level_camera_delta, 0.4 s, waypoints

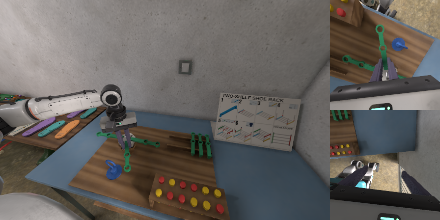R 393 232 -16, 0 100 0, 90 0 -44, 128. L -181 422 341, 0 100 0, -95 0 -30, 17. Base. Camera 552, 0 55 84, 100 0 0

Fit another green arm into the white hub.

R500500501 L500502500499500500516 B500500500
